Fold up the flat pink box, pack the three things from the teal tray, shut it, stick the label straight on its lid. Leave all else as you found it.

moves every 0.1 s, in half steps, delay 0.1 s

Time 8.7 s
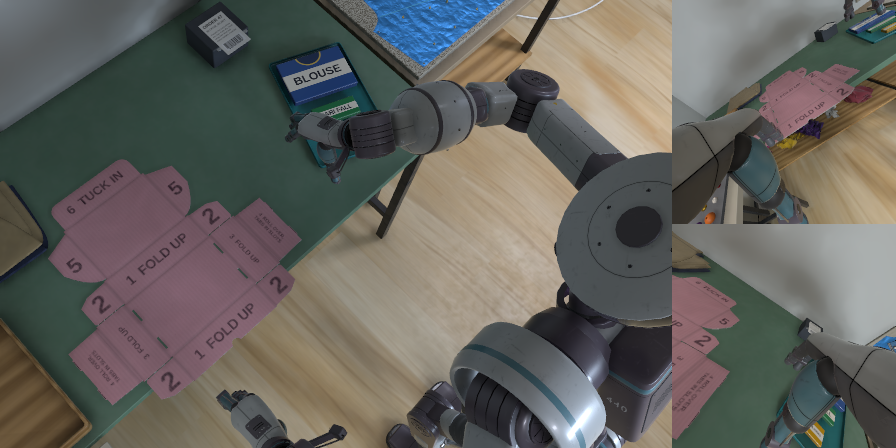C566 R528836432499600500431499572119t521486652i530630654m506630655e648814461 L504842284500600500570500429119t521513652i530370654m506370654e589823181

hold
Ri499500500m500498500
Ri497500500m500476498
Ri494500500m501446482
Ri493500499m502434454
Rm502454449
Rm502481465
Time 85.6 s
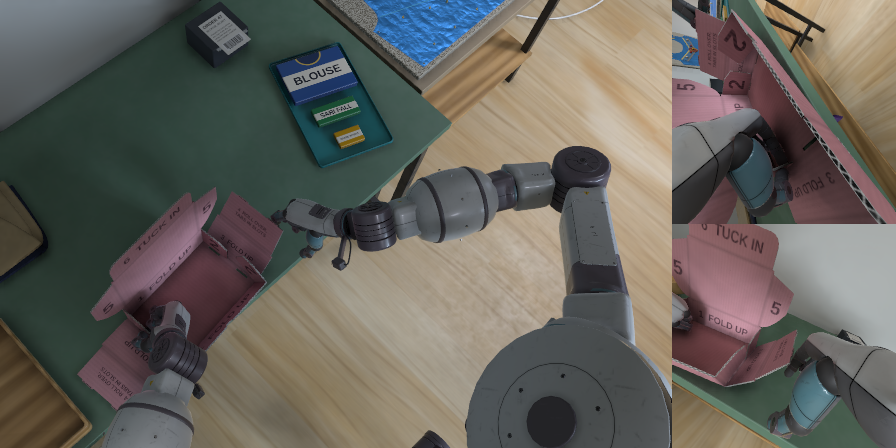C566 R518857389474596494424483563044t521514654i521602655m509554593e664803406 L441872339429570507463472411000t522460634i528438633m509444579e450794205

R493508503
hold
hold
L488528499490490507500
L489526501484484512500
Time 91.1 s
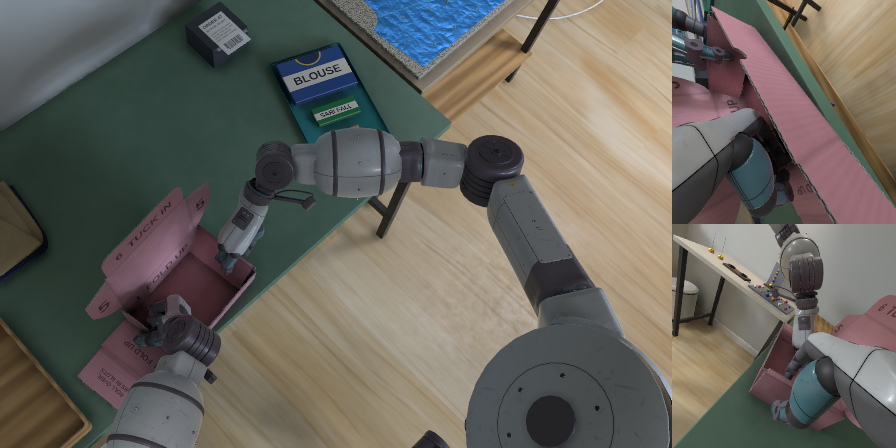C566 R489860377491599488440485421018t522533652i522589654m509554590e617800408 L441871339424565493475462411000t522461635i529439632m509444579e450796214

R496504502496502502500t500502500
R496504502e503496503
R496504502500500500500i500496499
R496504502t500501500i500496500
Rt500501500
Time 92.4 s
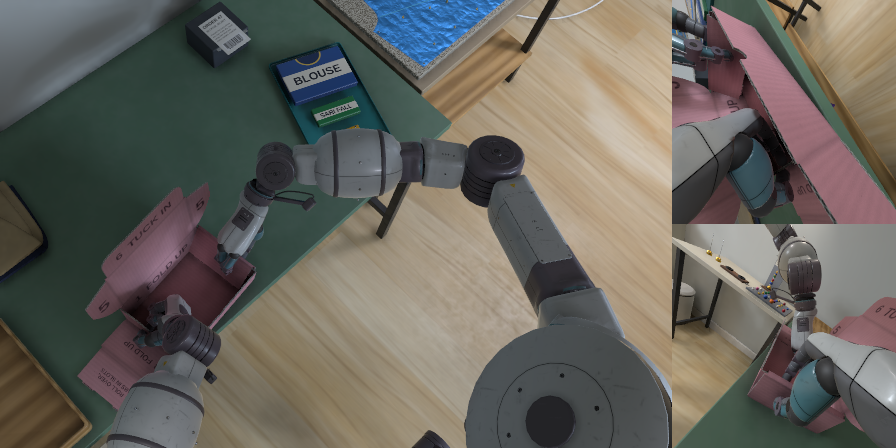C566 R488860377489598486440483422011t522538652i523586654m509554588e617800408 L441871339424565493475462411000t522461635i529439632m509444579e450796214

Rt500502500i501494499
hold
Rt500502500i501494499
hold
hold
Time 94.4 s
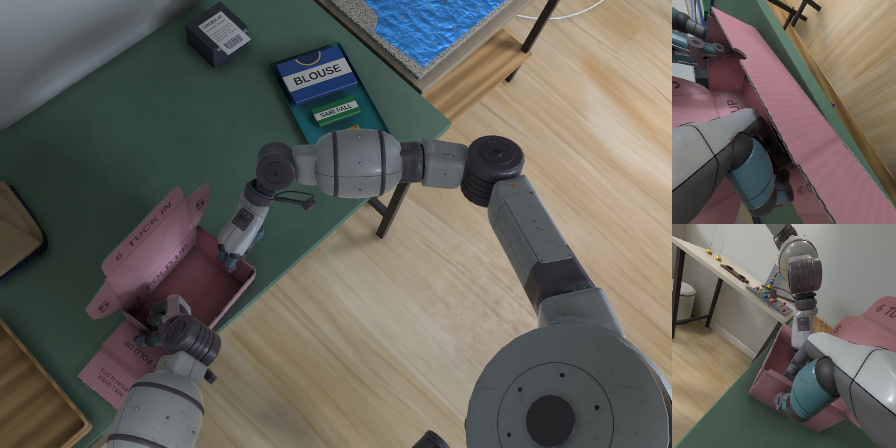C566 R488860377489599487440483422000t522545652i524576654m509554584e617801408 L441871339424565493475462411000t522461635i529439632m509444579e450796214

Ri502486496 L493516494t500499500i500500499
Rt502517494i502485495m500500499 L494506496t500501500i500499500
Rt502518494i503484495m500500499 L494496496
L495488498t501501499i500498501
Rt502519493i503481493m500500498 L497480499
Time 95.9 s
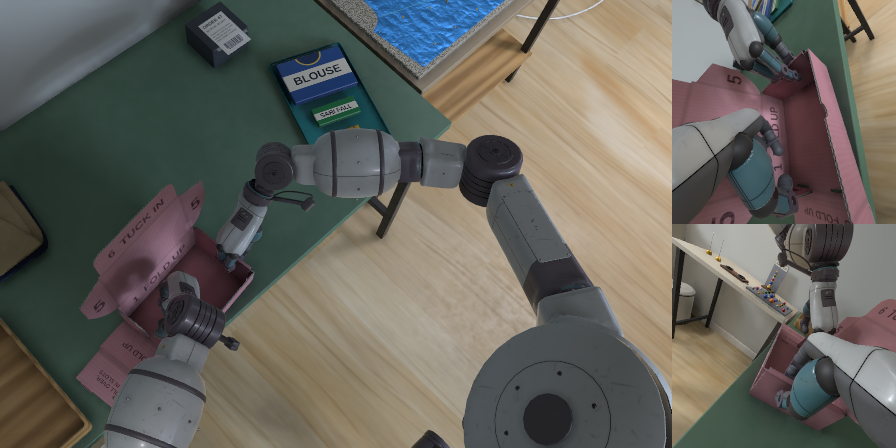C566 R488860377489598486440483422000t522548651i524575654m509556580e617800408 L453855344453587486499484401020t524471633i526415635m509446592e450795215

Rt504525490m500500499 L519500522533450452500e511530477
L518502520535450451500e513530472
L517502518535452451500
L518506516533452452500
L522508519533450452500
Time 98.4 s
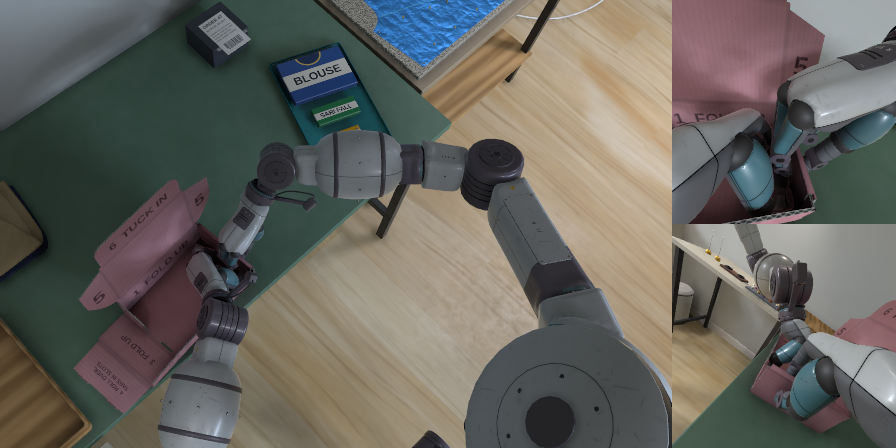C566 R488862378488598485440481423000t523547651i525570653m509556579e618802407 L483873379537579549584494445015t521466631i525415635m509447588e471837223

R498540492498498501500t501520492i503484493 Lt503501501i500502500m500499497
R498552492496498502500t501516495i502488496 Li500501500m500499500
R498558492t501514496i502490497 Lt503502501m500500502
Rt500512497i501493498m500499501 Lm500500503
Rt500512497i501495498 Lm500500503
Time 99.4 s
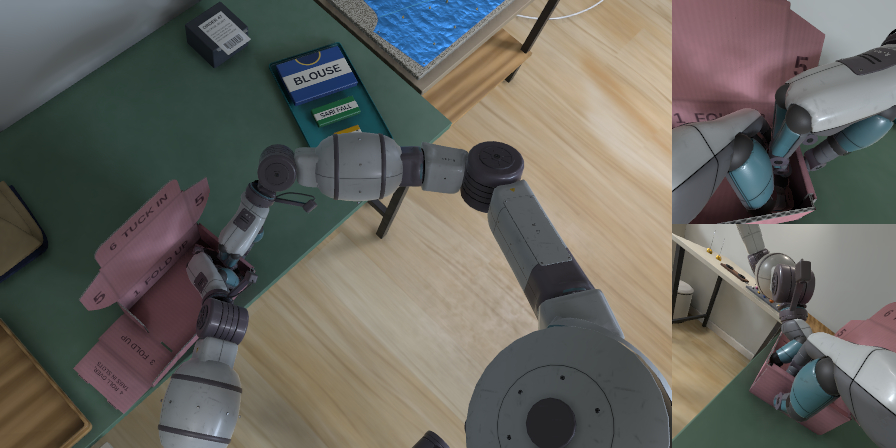C566 R487863377486598486441480422000t523543653i525568652m509557576e618804407 L484873379538579549584494446015t521466632i525415635m509446589e471837223

R503554497i500499500 Lm500500499
R501544497t500516495i501494498 L510500511t503502501
R500526500t501518494i502492497 L507500510i500501500m500500501
R502516508495502498500t501518494e500502500 L509500516501504502500
R509514520495508498500t501518494i501491497 L518500529501508502500t503502501m500500502
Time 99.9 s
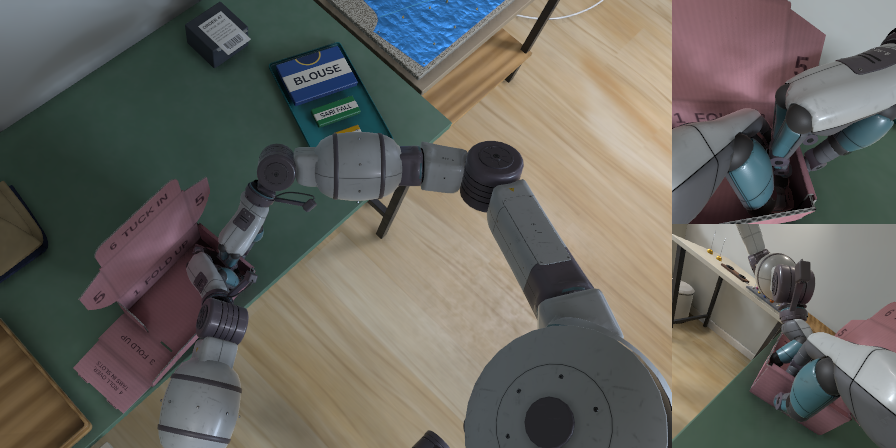C566 R488863378487598485441480422000t523543653i525568652m509557576e618804407 L484873379538579548583494445015t521466632i525415635m509446588e471837223

R519512531497512497500 L525500539501510502500
R523514531497512497500 L530500541501512502500
R523514531497510499500 L530500541501512502500m500500501
R521514532497510499500 L529500539502512499500e501494539
R516514526497510497500 L524500533502510499500m500500501
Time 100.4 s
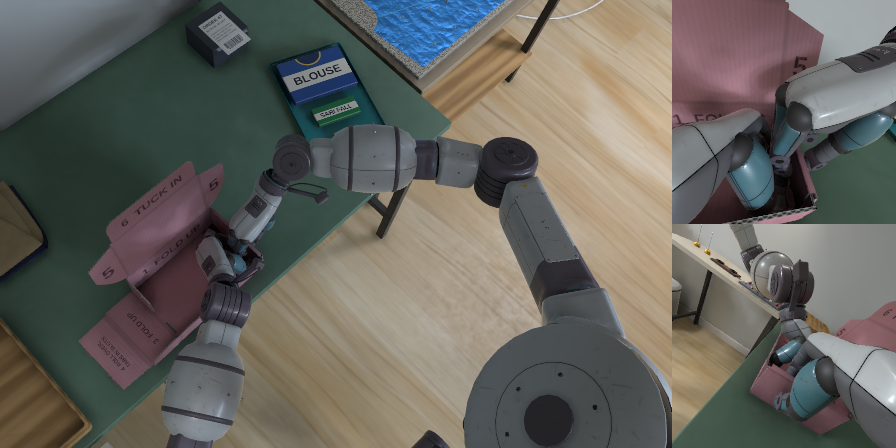C566 R493863386485598486433480428000t522543653i525568653m509556576e625802409 L489873388542579545578495437015t521466632i525415635m509446590e472837231

R508514512 L516500519
hold
R498514496497500499500 Lt503502501
hold
R497512499t501510497i501495498m500500501 L493496494
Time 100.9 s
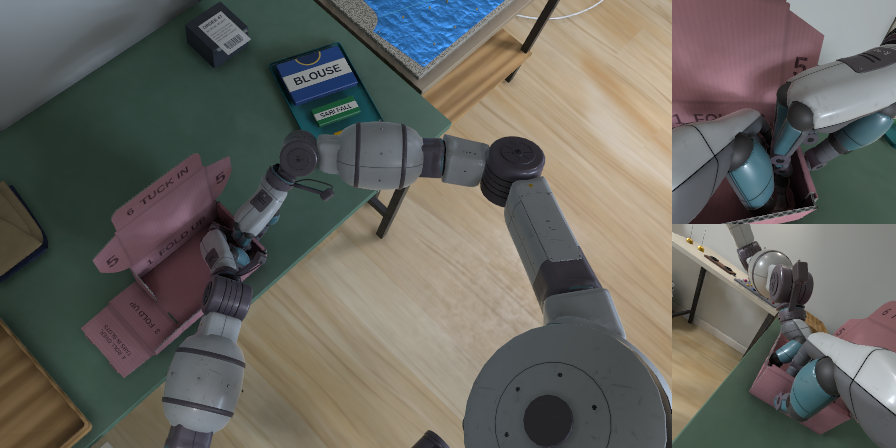C566 R495863389485598487431480431000t522543653i525568652m509556577e629802409 L491873391543579544576495435015t521466632i525415635m508446591e471836235

R495506503t500501500i500499500 L465488477
R493498508t500499500i500501500 L439472458m500500502
R493488510e491488504 L429452447t501501500e461452445
R495464504501500497500t500500499i500500499 L436436443e458442447
R496430502503502497500t500500499i500500499 L444416445498502501500
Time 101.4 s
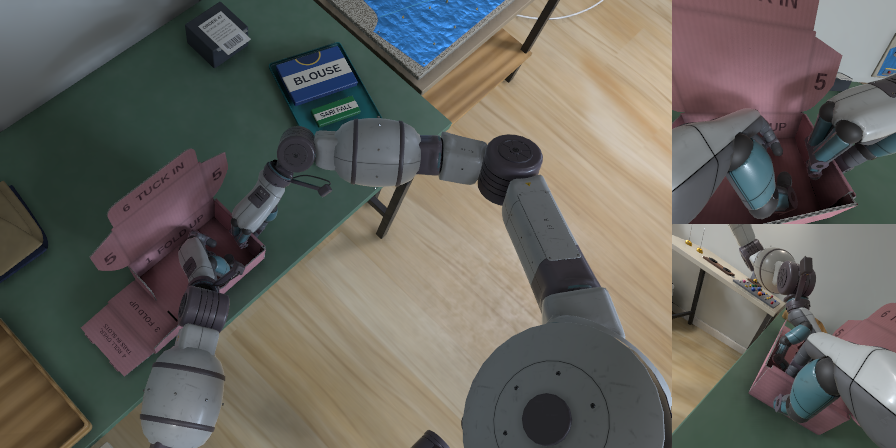C566 R494861391486598486431480431004t522540653i525571653m509556577e628801409 L479865382543579544576495435017t524468633i525416635m508446592e466830226

R491422495504512494500t500511497i500497499m500498514 L453412440494504507500t500503500i500496500
R482444489504528489500t501523494i502485496m500498511 L457426430489506518500t499507501i499493500
R473474484506540489500t503532489i504475490m500499504e494454511 L460444419485510529500t498509504i498491504
R467488482506546489500t503526490m500500496e489454510 L465456415482514537500t497512510i497490509
R466492483506548489500t505525490i504476489e481458507 L468464411477514541500t498510511i498495508
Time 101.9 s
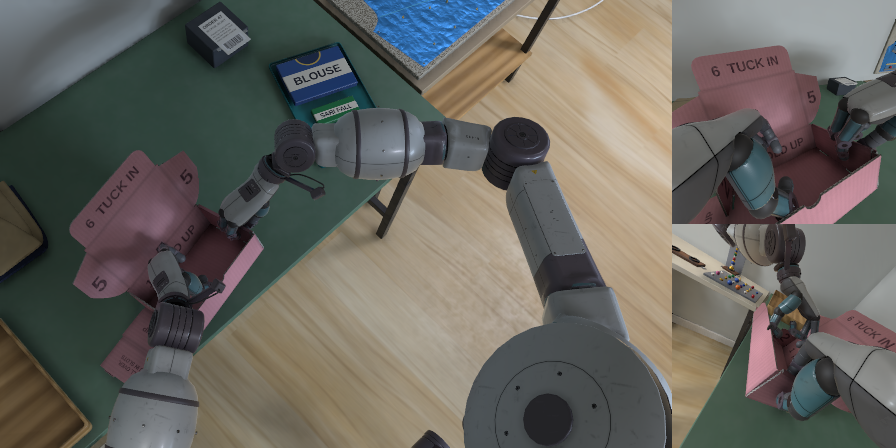C566 R489847389491599493415489448000t519547652i524570653m509554586e626790412 L466846362531588535572502431029t523476636i524407638m508446593e457814211

R466496483507548490500t508525490m500500496e473464504 L472468411475514542500t498508508i499496506
R467504482505546491500m500500496e470472501 L476472410477516541500t500505504
R469514481505544491500t509522491i494479490 L481480405480514538500t498500501
R474536486504538494500t510521492m500501498 L493502404486510531500t500498500
R479566488503530497500t510521492i494484492m500501498 L510524407491506519500t501498499e514472421
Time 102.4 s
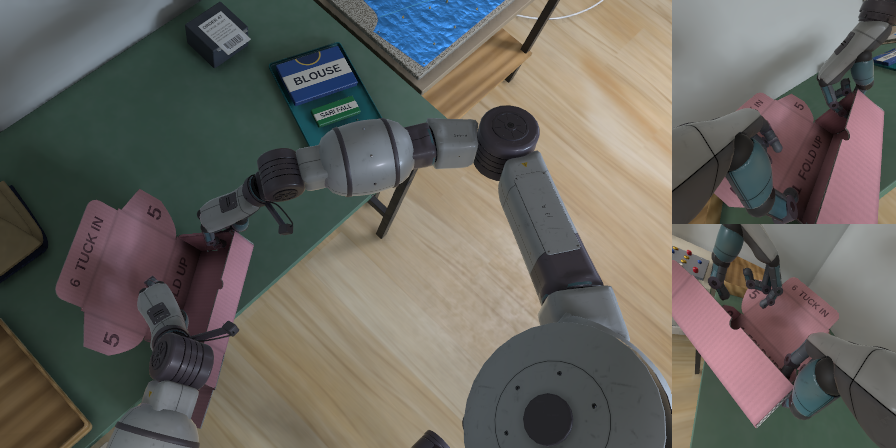C566 R480847384499600499401499487000t512553649i532565652m509554580e618781413 L458839336497599516560514421041t521485646i522401646m508446593e454799195

R489578494503520497500i500481491 L525544411496504511500t502499499
R496554500 L532554417500502504500
R501524502505506496500 L527546435501500502500
L515526466t501502500
hold
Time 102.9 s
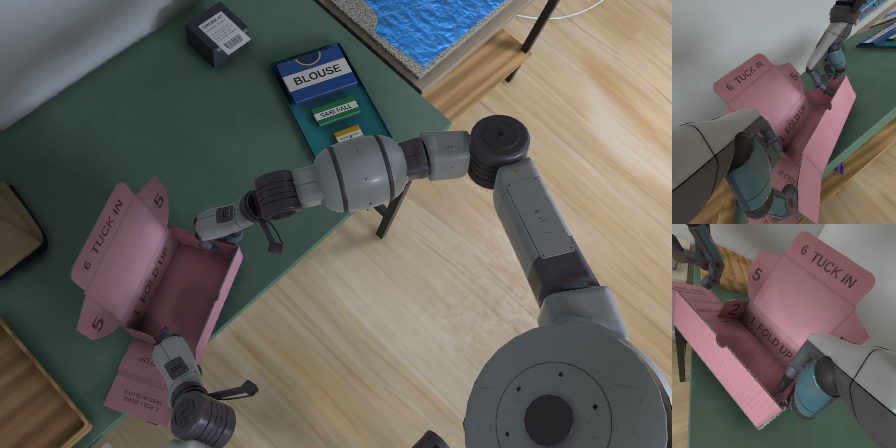C566 R478857383496600498400496499000t506552648i526566652m509555578e616787411 L464849315489598515557518420038t522482645i522401646m508446593e460794173

Lt501502500
L497502503t501502500
R501514502 Lt501502500
hold
hold
L497502503
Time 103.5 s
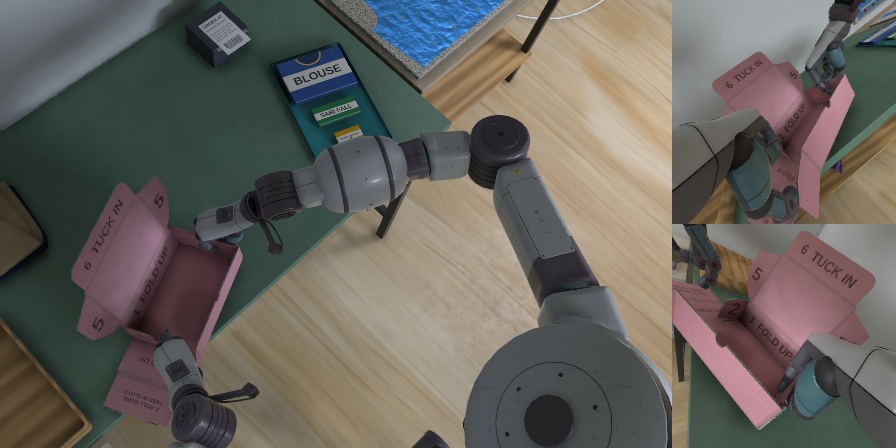C566 R478857383496600498400496499000t506552648i527565652m509555578e616787411 L464850315490598514557518420040t522484645i522401646m508446593e460794172

hold
L498502501t501500500
hold
R501514502504502489500 L498500501t501499500
R503518501504488489500 L502480504t501499501
R505520502505474491500 L507458510
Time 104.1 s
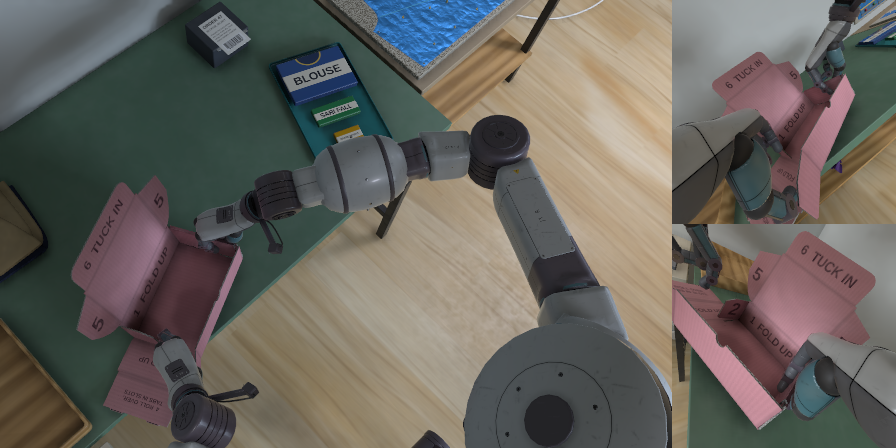C566 R478857383496600498400496497000t507552648i527565652m509555578e616787411 L464849315490598514557518420040t522484645i522401646m508446593e460794172

R505522502505466491500 L523464536e484508542
R504520500505464491500t516522492i503479490 L543486559e480532575
R504520500505462491500 L553502572t499500499e482548594
R506520499505460491500 L553508572e487552596
R506518499507460490500t517523492i505476489e468502493 L539524561e496546577
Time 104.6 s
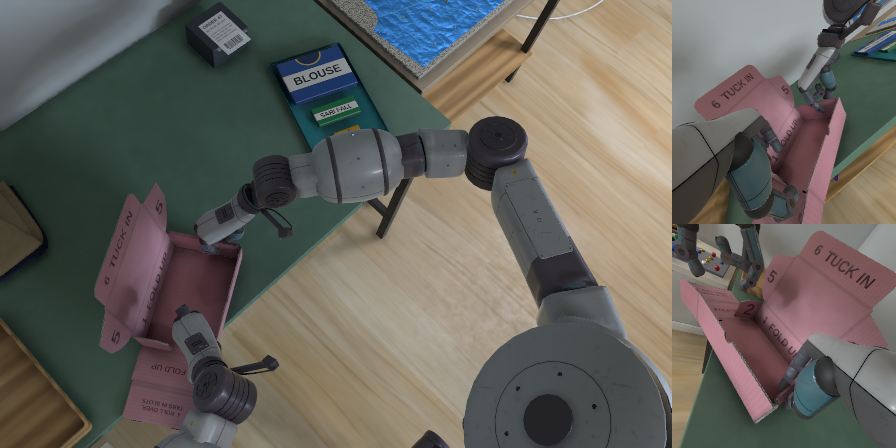C566 R479859383496600498406495467000t507553649i525568653m511554576e615788411 L474843328490598514557518420039t522483645i522401646m508446593e456799186

R505518497507460490500e467504491 L521544545e504540551
R505518496505458491500e466508489 L504556527e507534525
R505518496503458492500e465512490 L495564518e510530511
R504516498501460493500e464512488 L493564514e511528506
R504516500501464493500 L493566514t501501501e512528503
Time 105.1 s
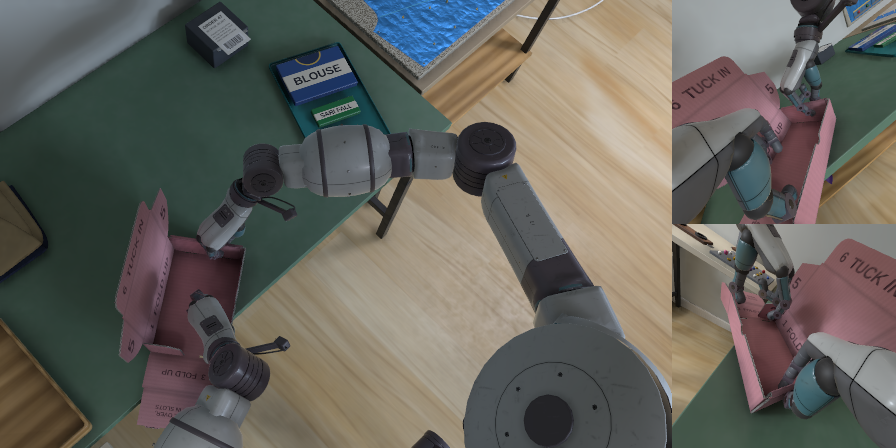C566 R480861383497600500423498436000t509551650i525568654m509555578e610791409 L477856337490599514557517419039t521483644i522401646m508446593e457809199

R504516500500476496500 L493540510
L497514503
R506516499500496496500t513525491
hold
hold
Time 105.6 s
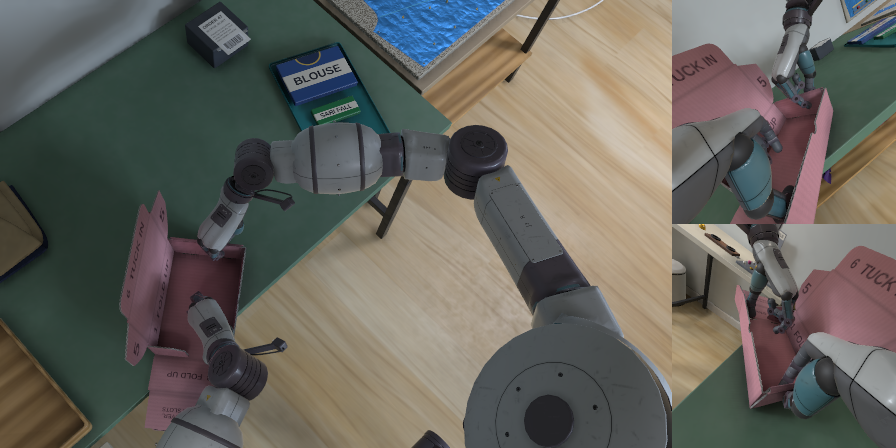C566 R480861383499600500433499426000t509551650i525568654m509555578e606792408 L477863339490598514557518420040t522484645i522401646m508446593e458813200

L499502503
hold
L502502504
hold
hold
L498500501
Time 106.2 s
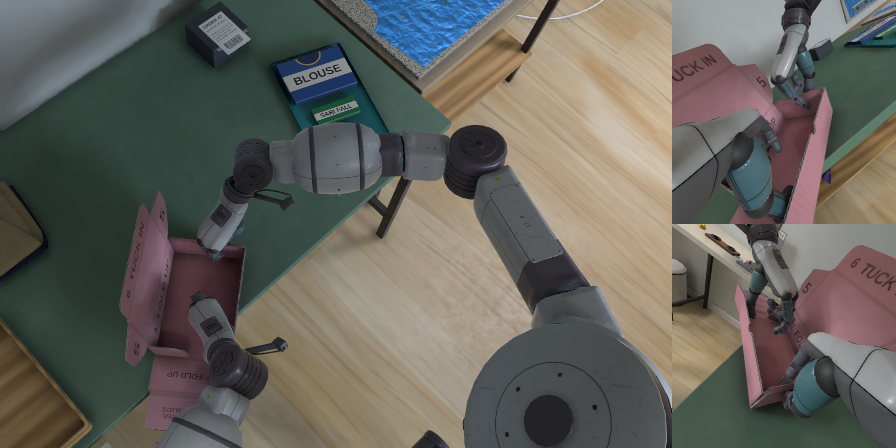C566 R480861383499600500433500426000t509551650i525568654m509555578e606792408 L477863339490598514557518420040t522484645i522401646m508446593e458813200

hold
L490502502500496500500
Rt512525490 L470510503499488498500
L453516504497484497500
L449516504497482497500
R507516501 L451514509497484499500
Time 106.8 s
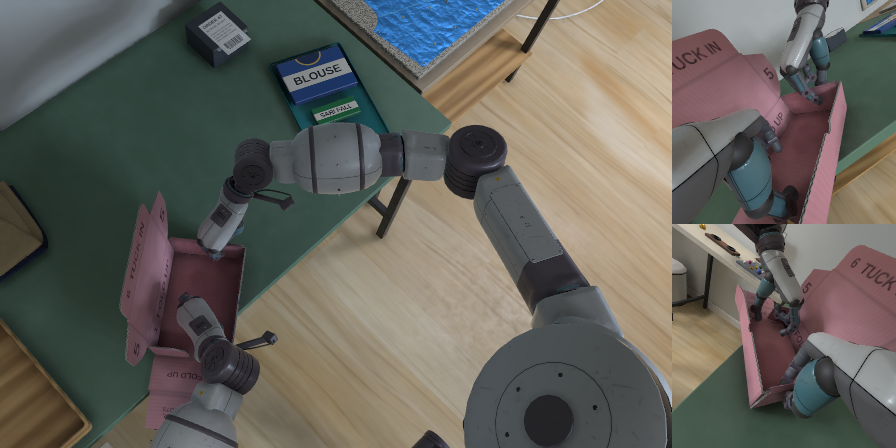C566 R480861383499600500433500426000t509551650i525568654m509555578e606792408 L470866340490599512564516425040t522484645i522401646m508446593e459814201

R514516502499500498500 L457512516497486499500e497502521
R522518505 L462506528500490500500e496500528
R531518510499502498500 L473502541
R538516511 L478500548
R541516512498502496500 L483502550i499498501
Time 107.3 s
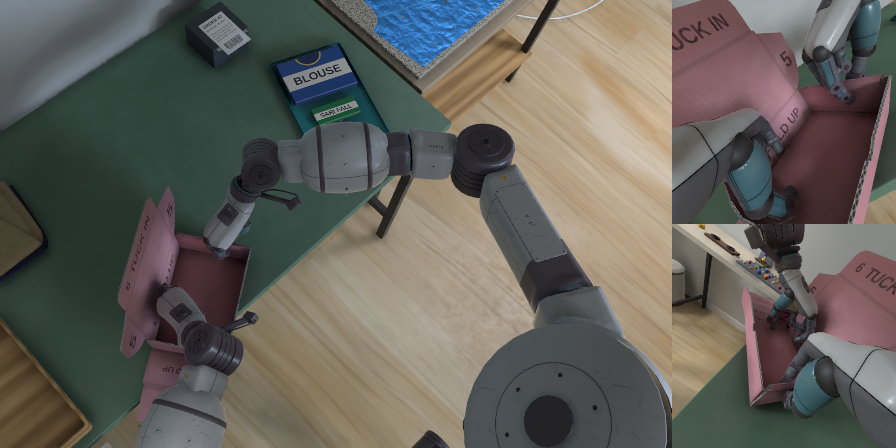C566 R484861384498600500431499427000t510552650i525569654m509555578e610792409 L460867346490599510570514430039t522484645i523403646m508446593e458815207

R539518513500502496500 L489502552i498497501
R536518512500502496500 L491500553
R535518510498502496500t509524491 L492500550i498497500
R530518508 L494500545e500500544
R527518505499500498500 L499502540
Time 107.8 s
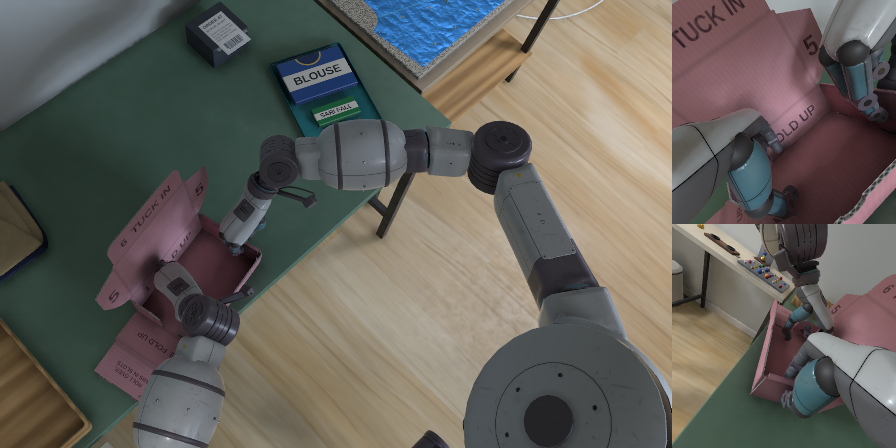C566 R492861387499600500429499430000t512551651i524572655m509555578e618791411 L458867360490599510570515430039t522483645i522402647m508446593e459818220

R527518505 L498502538i499497499
R524518504500500496500t506525490i505471487 L498502529
L499500516
hold
hold
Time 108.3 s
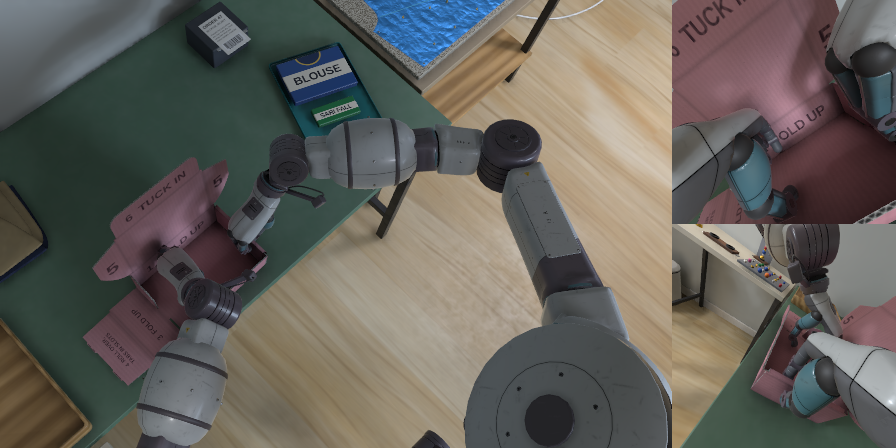C566 R495861388499600501427500432000t514550651i527572655m509555578e623791412 L458867367489599510570515430040t522483645i522401646m508446593e459818228

Rt502526489
Rt501515495i501484494
Rt500501500i500498500
Rt500499500i500501500
hold
Rt501499499i500500499
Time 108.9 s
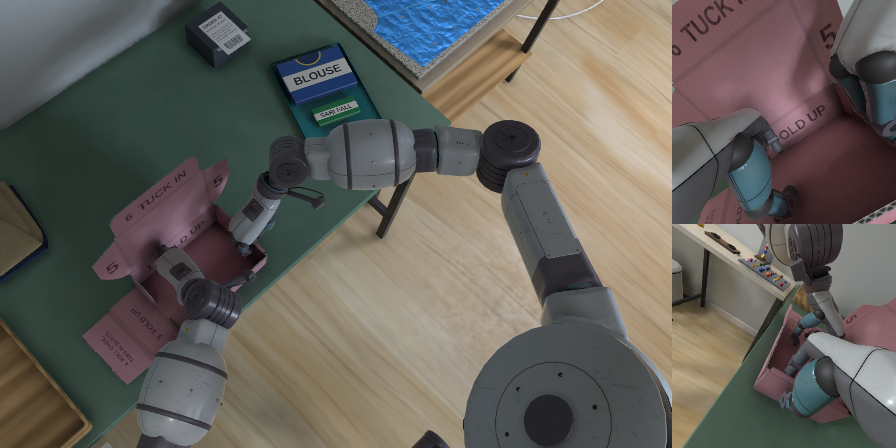C566 R496862388500600500427500431000t514548652i527575656m509556578e623791412 L458867367489599511570515431040t522483645i522400646m508446593e459818228

Rt501499500
Rt501496500i500503499 Li499500500
Rt504488501i498507499m500500503
Rt505487501i497510499m499499511
Rt505491501i497508500m499497513
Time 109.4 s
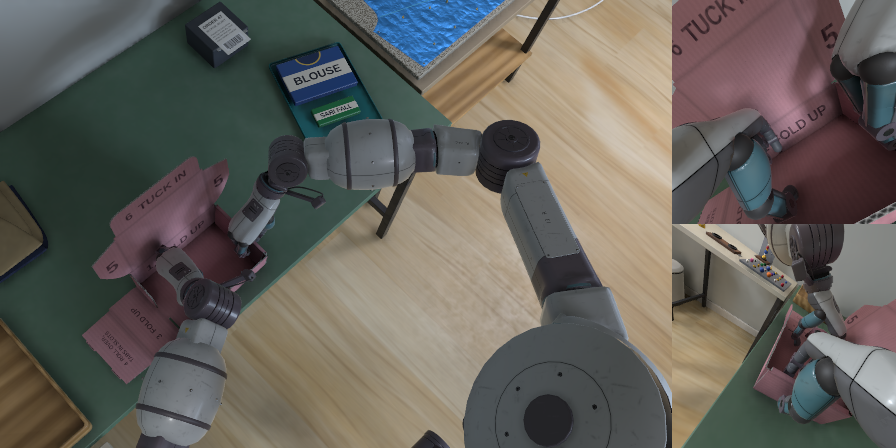C566 R496862388500600501428500431008t517540652i525582655m509555578e623791412 L458867367489599511570515431040t522483645i522400646m508446593e459818228

Rt503496501i496505500m499500516 Li500501500
Ri497501500m500502514
Ri498499500m500504513
Rt501500500i499497500m500503512
Ri499496499m499504512
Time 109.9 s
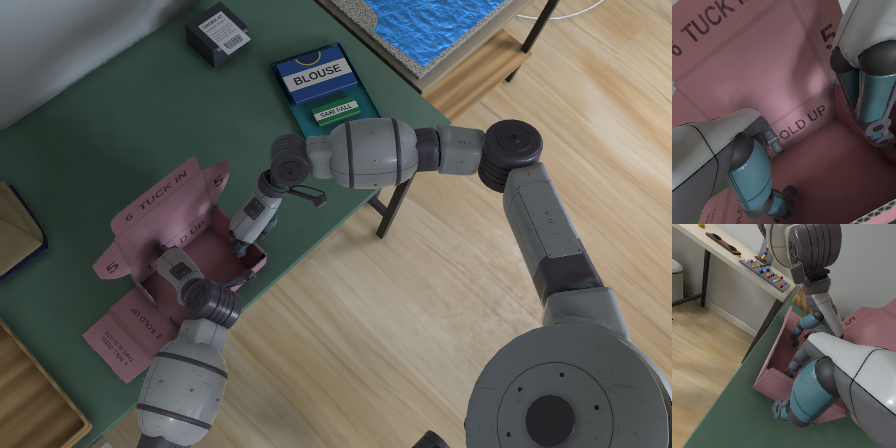C566 R496861388499600501428500431017t520534653i522590655m509552591e624791412 L458867367489599511571515431040t522483645i522400646m508446593e459818228

Ri499495499m499505511
R499522498498498496500i499495499
Ri499495500m499506510
Rm499506509
Ri499496500
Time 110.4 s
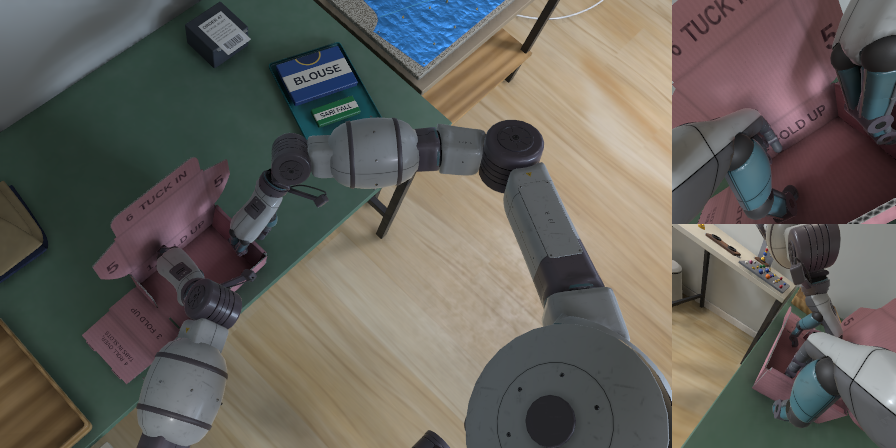C566 R496861388498600500428499431015t521534653i522586655m508553594e624791412 L458867367489599510571515431040t522483645i522400646m508446593e459818228

Ri499496499
Rm500504508
hold
hold
R496486502491494504500m500504507e501498502 L498462501
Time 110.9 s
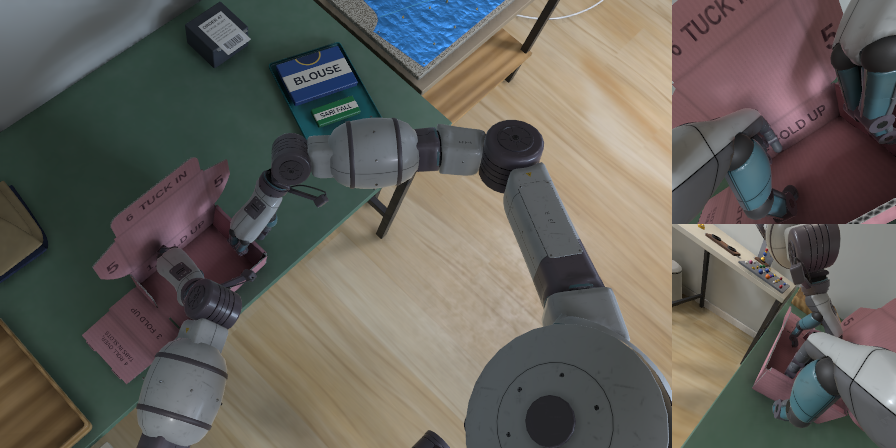C566 R496861388498600500428499431015t521534653i523584655m509554593e624791412 L458867367489599511571515431040t522483645i522400646m508446593e459818228

R493450503483494510500t500501500i499498500m500502504e512496503 L499420498
R485434500485506511500t500504500i500499500m500499496e512490503 L503400497
R479440492492522506500t501504499i501496499m500497494 L506406489497502499500
R471464485498538496500t501516496i502484496m500499495 L502428457497506499500
R465486481502546490500t502525492i504475492m500499496 L496454425500508500500e482464422
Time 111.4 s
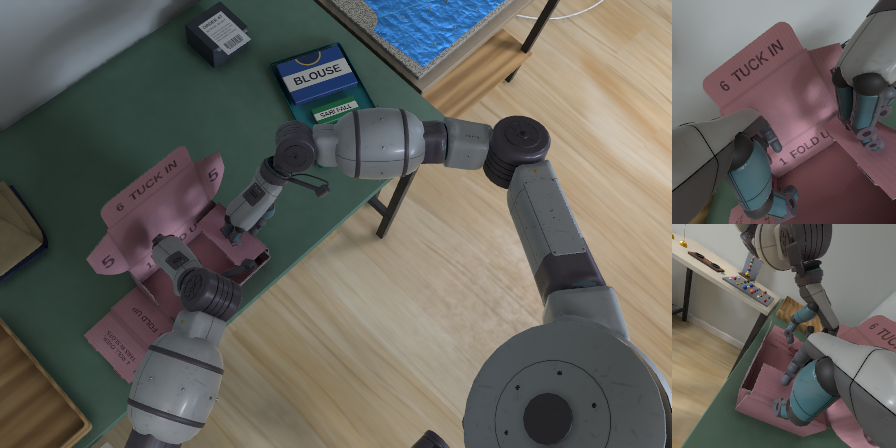C566 R492848387491599492422487439009t522537653i523580654m509555594e627789413 L459846365490599510570515430040t522483645i522400646m508446593e456811228

R460498476506550489500t503525491i504476491m500499496 L492476402500510500500
R461500478507550490500t502517494i503485494m500500496 L493488393499512498500
R465508481507548492500t502516494m500500496e462464500 L498498391499512498500
R470524483507546492500t499488504i498513505m500500504 L506506394500512500500
R476556487504538494500t499491504i498510505 L517518399502508499500
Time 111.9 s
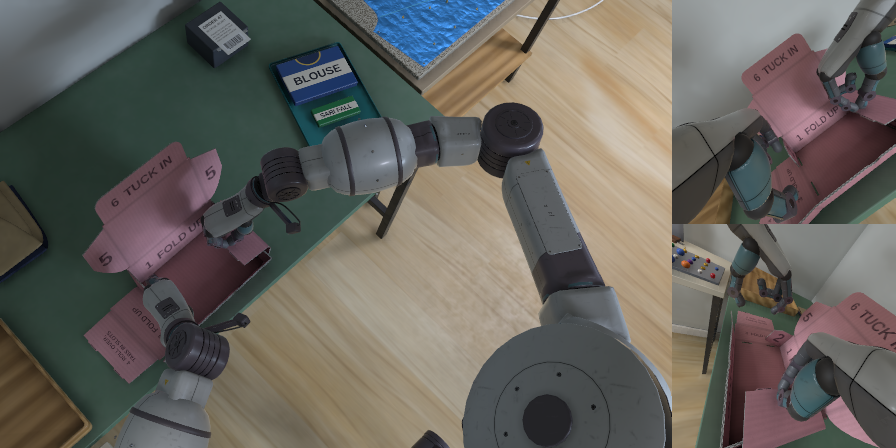C566 R482848382498600499402498479000t522551649i526566651m509555588e620779414 L458841337490599512562515423040t522483645i522400646m508446593e454802201

R482584491503526497500t499495504i498506504m500500504 L526532404502504499500e523472392
R492570497502514499500t499498503i500497501 L533540410501502502500e524472405
Rt500500502i500493500 L536542420501500502500
Rt501504500i501493499 L524528452
Ri501493499
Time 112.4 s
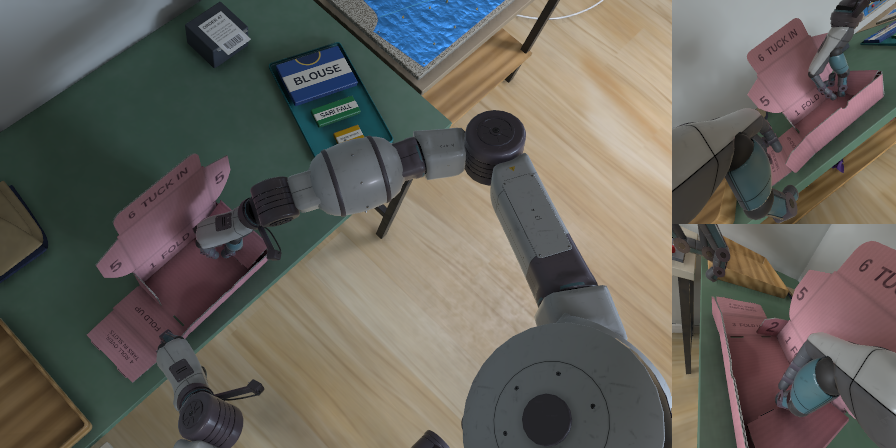C566 R479860381500600500400500496000t521548653i524570656m509554593e614784412 L466850313489598514560518422040t522483645i522400646m508446593e460795173

Rt501512496i502487495m500500498 L502500499
R501504502t502522491i504477490m500499496
Rt502517494i503483493
Rt501508497i502492497m500500496
R502498499t500500499i500499500m500500496 L499500498
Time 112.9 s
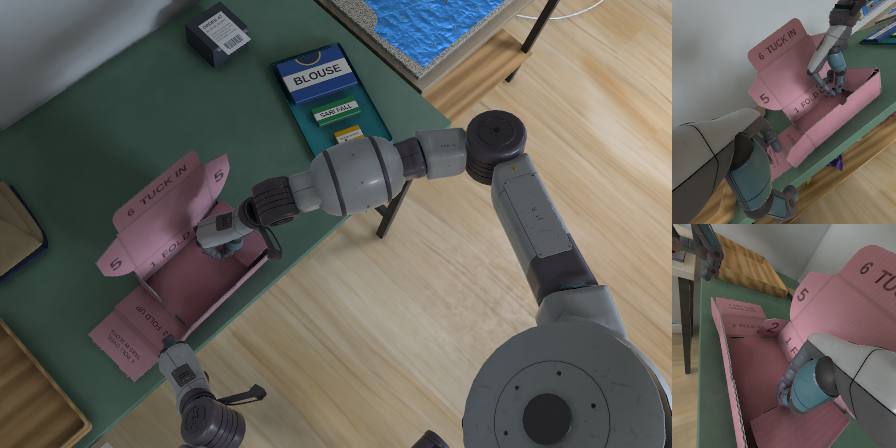C566 R479860381500600500400500496000t522552653i525566655m509553589e614784412 L466850313489598514560517422040t522483645i522400646m508446593e461795171

R504498498t500500499i500499500m500500496
R504498498t500500499i500499499m500500496 L499500498
Ri500499499m500501498
hold
Rm500500501
Rt500495501i500503501m500500509 L498500505499504503500t500498497i501502497
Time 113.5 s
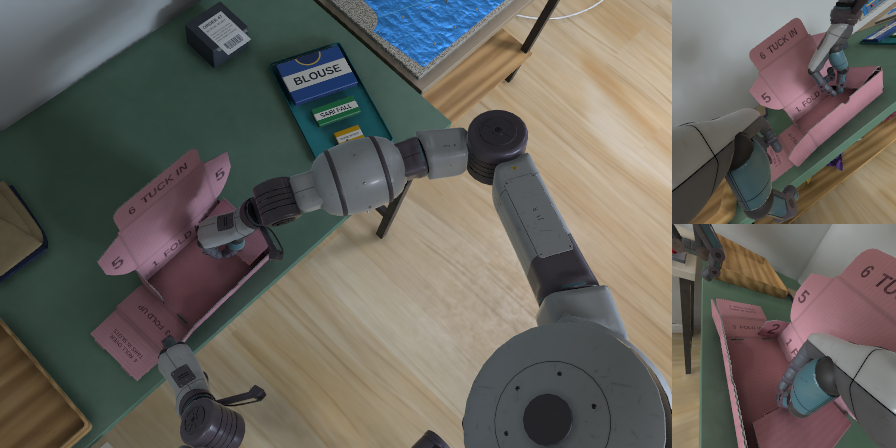C566 R480859380500600500400500496000t521550652i525567655m509554584e614783412 L466850312489598514560517422040t522483645i522400646m508446593e461794171

Rt500499501i500499501 L494496529492522512500t501495491i502505491
L488492554486540522500t502492489i503508490
L483490567482548528500t502491492i502509493
Rt500502500 L481490568483550530500t501490496i502509497
Rt500504499i501493498 L482488566482550528500t500501500i500501499e475488565
